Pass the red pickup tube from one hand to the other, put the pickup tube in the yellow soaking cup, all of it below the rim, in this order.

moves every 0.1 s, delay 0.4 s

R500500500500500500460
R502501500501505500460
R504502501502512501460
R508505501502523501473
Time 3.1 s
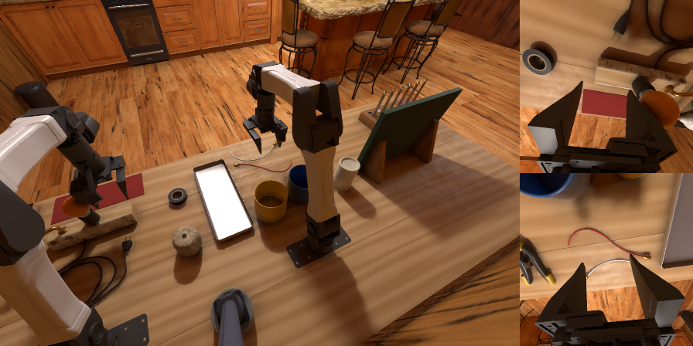C550 R510636386500600498409499459075 L393636331501600499409501459075

R513508500502534501500
R517509501503543501500
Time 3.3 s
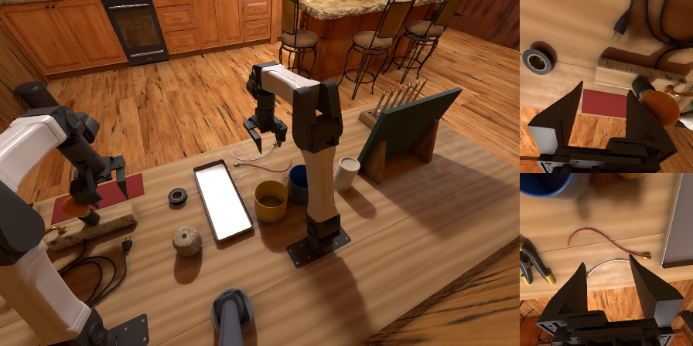C550 R509636386500600498409499459062 L393636331501600499409501459075

R517509501505549501500
R516510501505553500500
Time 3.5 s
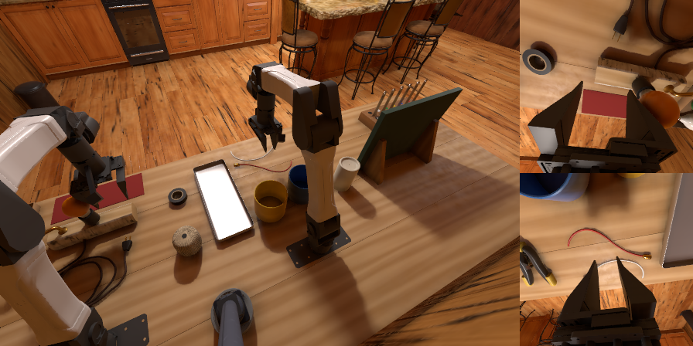C550 R510637386500600498407499462025 L393636331501600499409501459075

R514510503505554500500
R514511504506555500500
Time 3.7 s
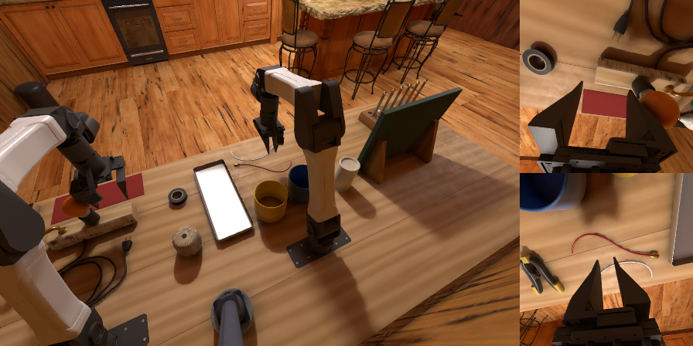C550 R512639385500600496403500476024 L393636331501600499409501459075

R515512506506555500500
R517515505506552499500
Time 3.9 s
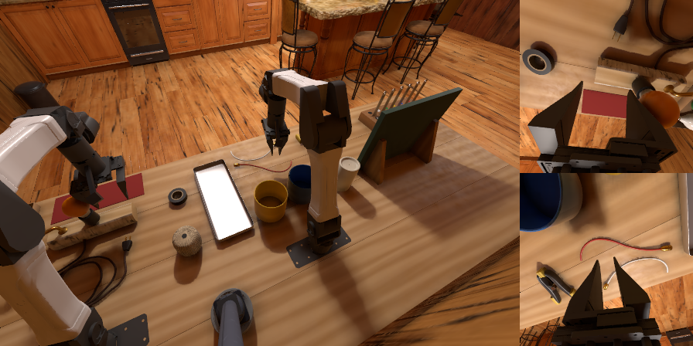C550 R516641384500600497400500497024 L393636331501600499409501459075

R518518505506547499500
R517520506505538499500
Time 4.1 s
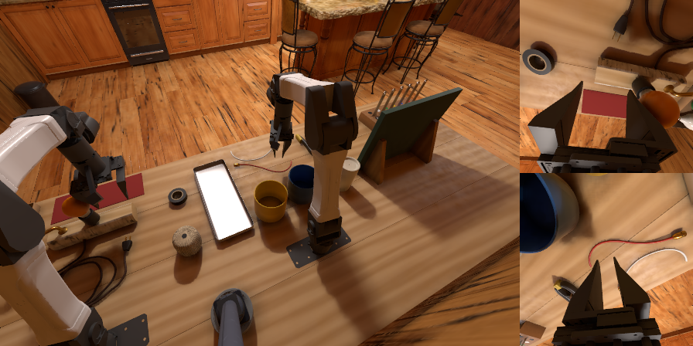C550 R518643384500600497402501521024 L393636331501600499409501459075

R515520506505527500500
R511515508505518500500
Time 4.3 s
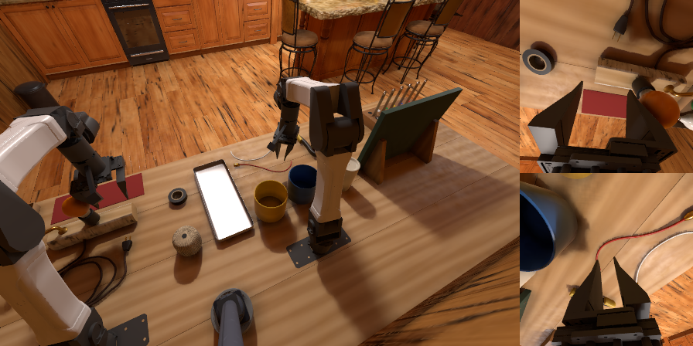C550 R521646383500600498410501544024 L393636331501600499409501459075

hold
hold
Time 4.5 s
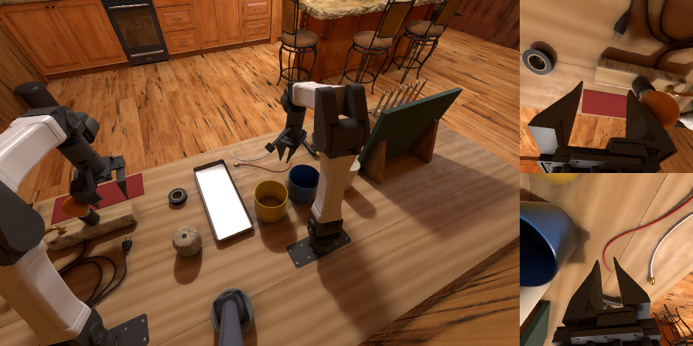C550 R524649383501600498422502562024 L393636331501600499409501459075

hold
R502498505
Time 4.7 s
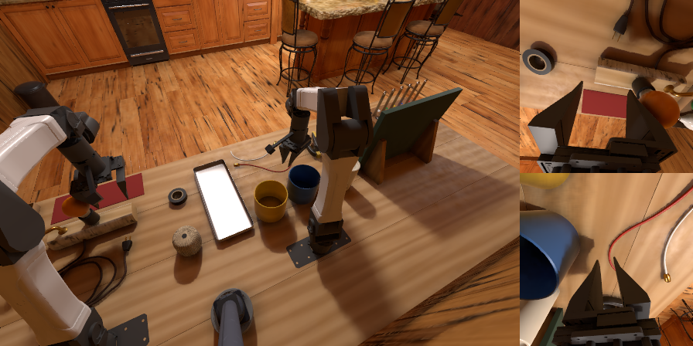C550 R526651382501600498429502570024 L393636331501600499409501459075

R505505507502505500500
R508514510501508500500
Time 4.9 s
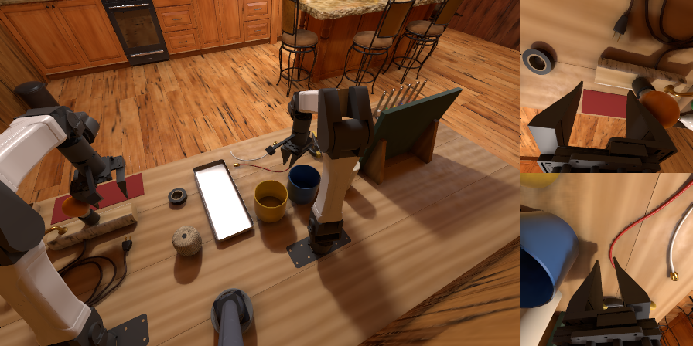C550 R527654383501600499433502575024 L393636331501600499409501459075

R509526510500510500500
R508537508498509500500
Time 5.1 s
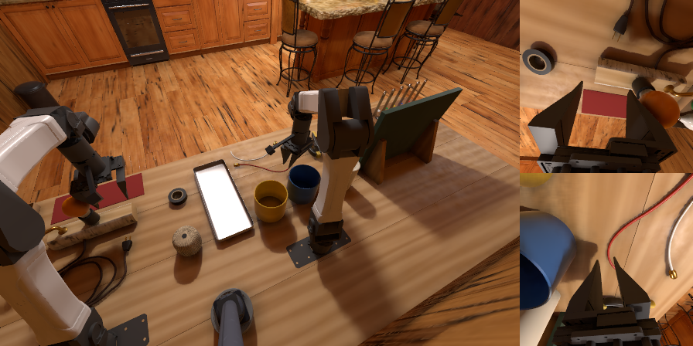C550 R527654384500600500434500575024 L393636331501600499409501459075

R505541504497507500500
R503535502
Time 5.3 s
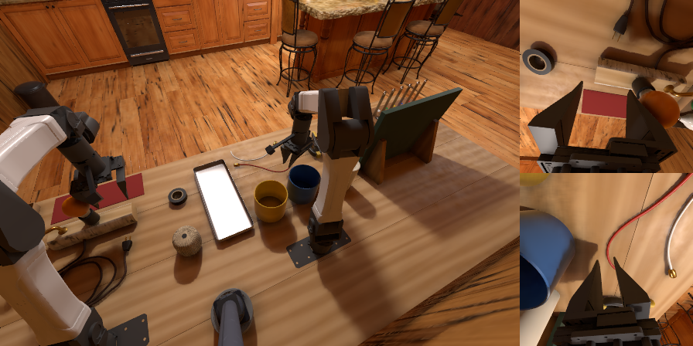C550 R527654384500600501435500576024 L393636331501600499409501459075

R501523503
hold
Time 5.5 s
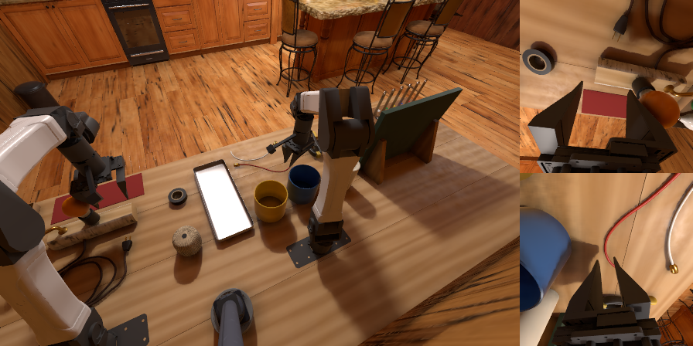C550 R528656386500600502438499578024 L393636331501600499409501459075

R501514504
hold
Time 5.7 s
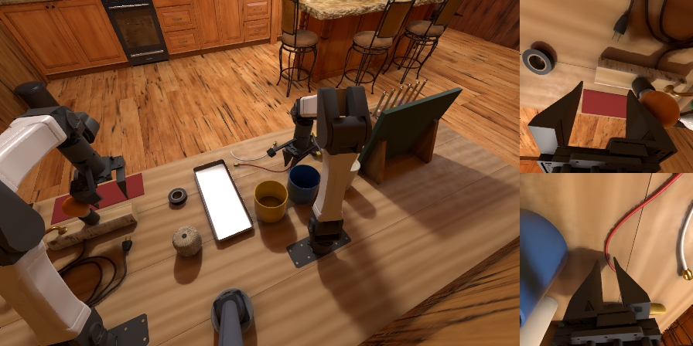C550 R529662386501600499440501580024 L393636331501600499409501459075

R501514504501503500476
hold
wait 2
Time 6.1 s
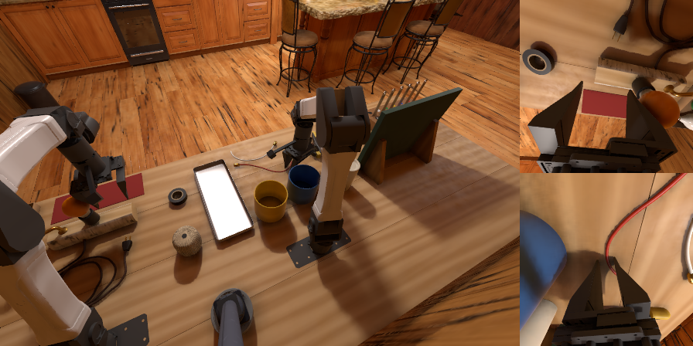C550 R529663386500600498440501580024 L393636331501600499409501459075

hold
hold
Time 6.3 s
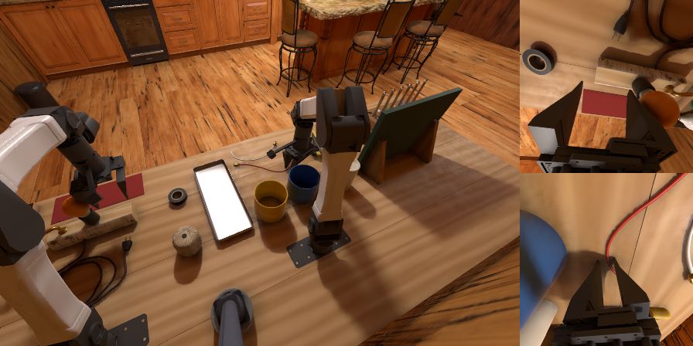C550 R529663386500600498440502580012 L393636331501600499409501459075

R499508501501500501500 L503497501502503499460
R497502498502497502500 L506493502505505498460
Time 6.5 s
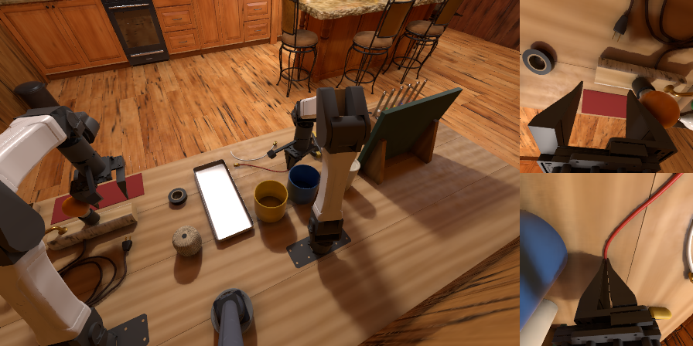C550 R529663386500600498441502580003 L393636331501600499409501459075

R492495499505493503500 L511489503508508497461
R486487501508488504500 L517484505511511495500
R479480502511483506500 L523476506515514494500
R471473503514479507500 L527470509518517492500
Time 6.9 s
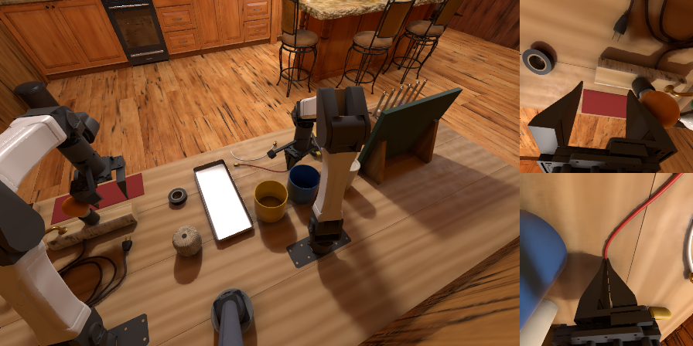C550 R529663386500600498441502580003 L393636331501600499409501460068

R464467502517475508500 L529466510521520491500
R459464500519472508500 L531463511522522490500
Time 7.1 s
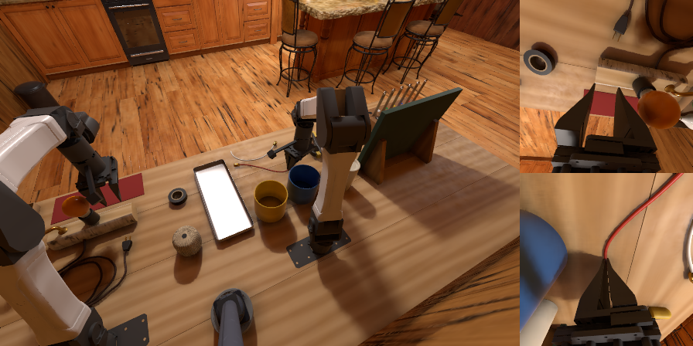C550 R529663386500600499440501580003 L394636331502600500408502461029

R452462500521468509500 L533462512524523489500
R447461501523465510500 L535460513525524489500
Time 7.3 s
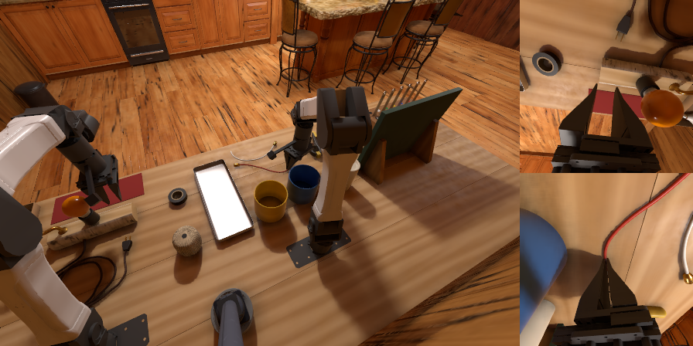C550 R528662386499600502436498576003 L396633331504600505406505466029

R443458503526463510500 L536456514526525489500
R441455505528461511500 L537454514528526489500
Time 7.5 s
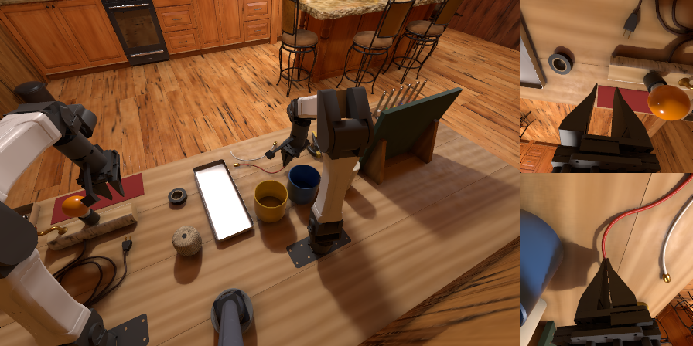C550 R524659386497600507430493571003 L399630332507599510405510471029

R441450507530461511500 L537452514528526489500
R443445509531460512500 L537449515530526489500
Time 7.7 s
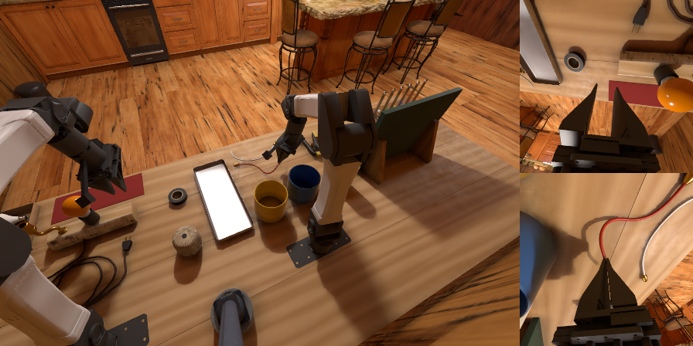C550 R517652387491598517420482558003 L404624334514597521403517484029

R448440510532460512500 L537448516530526489500
R453435512533459512500 L538448516530526489500
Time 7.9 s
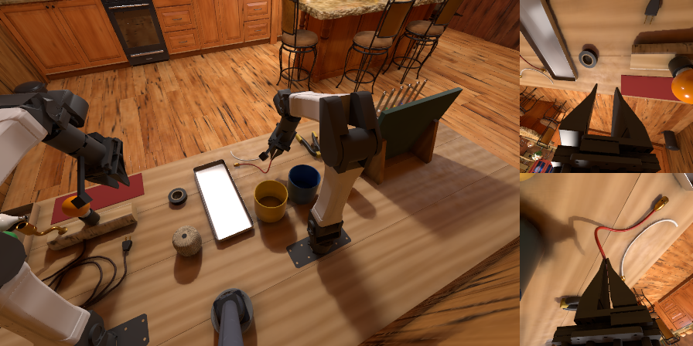C550 R509647386483595525413473542003 L408619335521593529403523496029

R459431511534459512500 L539448516530526489500
R465429508534458512500 L540449514530526489500
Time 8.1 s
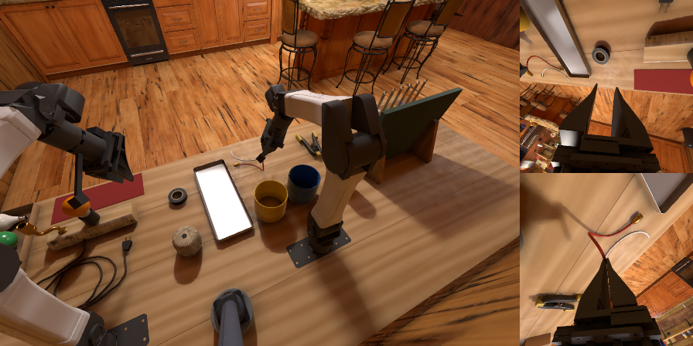C550 R501641386474591533409466522003 L413614336529589536404528508029

R473429504533458511500 L540449513530526488500
R480429499531457510500 L540448511530526488500
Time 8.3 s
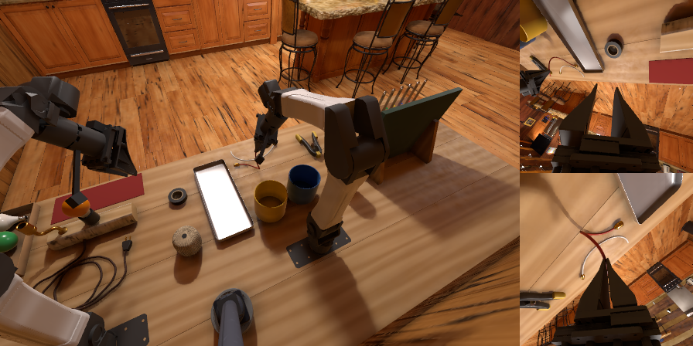C550 R496637386466587536408462507003 L416610337535585540406530518029

R486429494530458510500 L540449513529526488500
R491431488528458509500 L540451514529526488500
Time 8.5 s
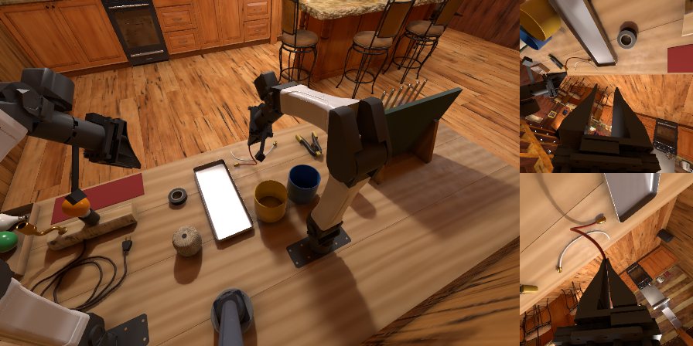C550 R490630387456580540411457486003 L421604339544578545411532532029

R496434479527460509500 L540454516528526488500
R499438469526460508500 L540458518527526488500
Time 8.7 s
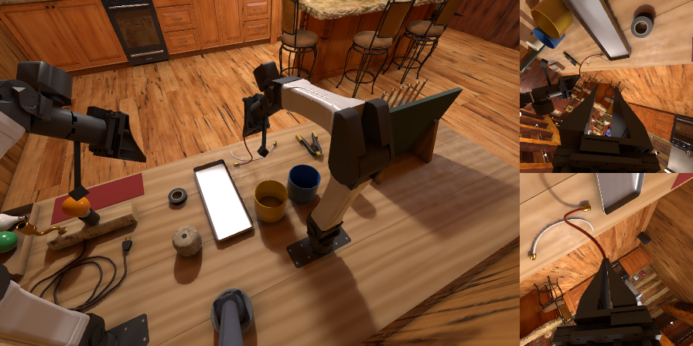C550 R485619389442570542419457460003 L427599341555569548418532547029

R501442458525461508500 L540461518526526488500
R503446449524462508500 L541463519525525489500
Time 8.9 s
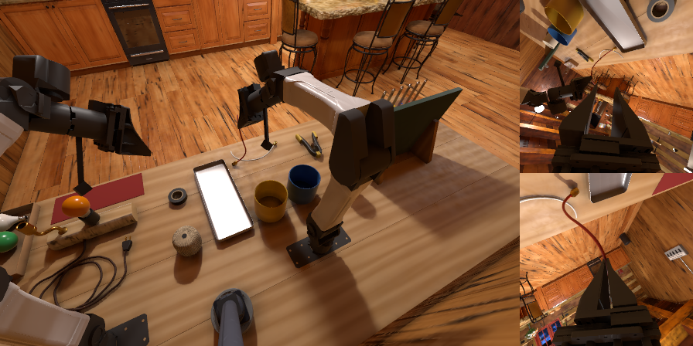C550 R482610390432562539430460441003 L432594343563560549425531559029

R504451443523465508500 L545465516523524489500
R504458438520468508500 L550467514521522489500
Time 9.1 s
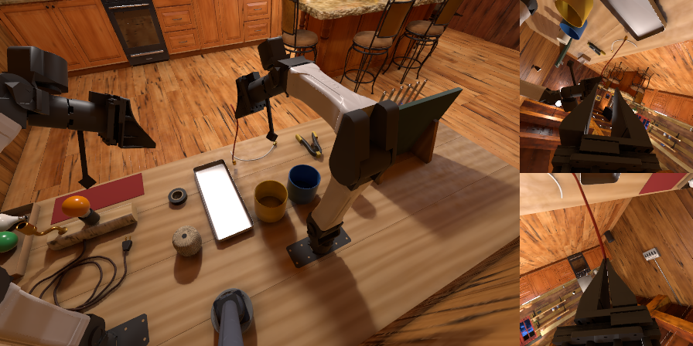C550 R481601390424554535442467425003 L437587344571551548434527570029

R504469437517472507500 L555472514518519489500
R504478437513475506500 L556479515515516490500
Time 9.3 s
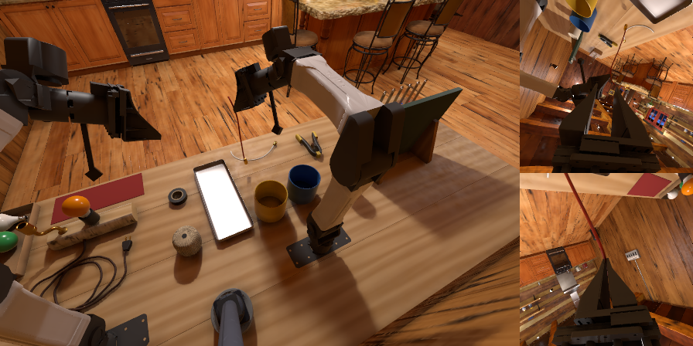C550 R481594386417549527457474414003 L442582346579542545443522579029

R504487443510479504500 L553484517513513492500
R504495450506482503500 L546487518512509493500
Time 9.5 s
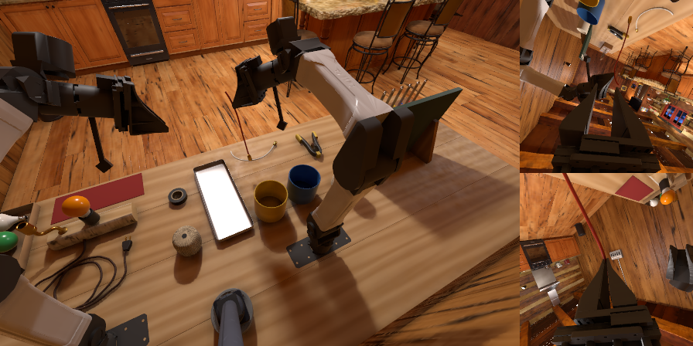C550 R481587380412544519472483406003 L447578348585534540452517586029

R504502461503486501500 L536488516510507495500
R504504472 L526488513508504496500
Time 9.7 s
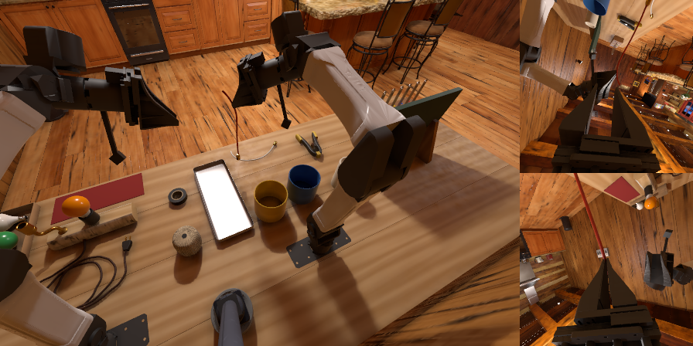C550 R482583374409540513481489402003 L453575349589529536460513591029

R502504481500493500500 L516488510
L509490508505501497500
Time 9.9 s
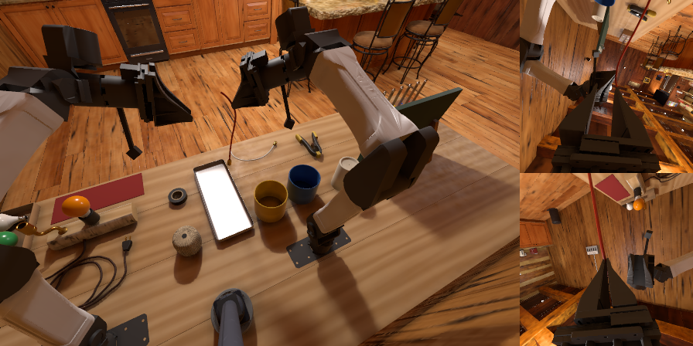C550 R482579364407536505494498400003 L463573351593522529469508595029

R500501489500496501500
hold
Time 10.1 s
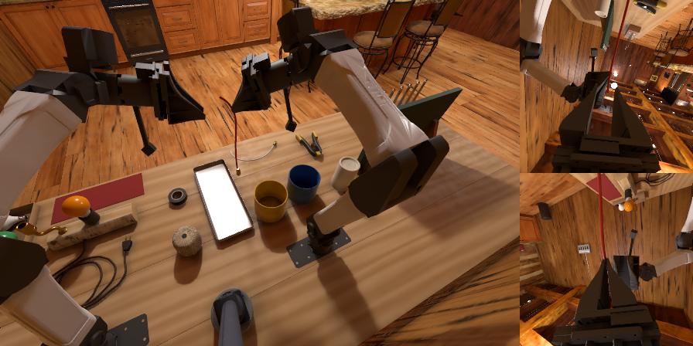C550 R483578360407536501499500400003 L468573352595520526472505596029

hold
hold
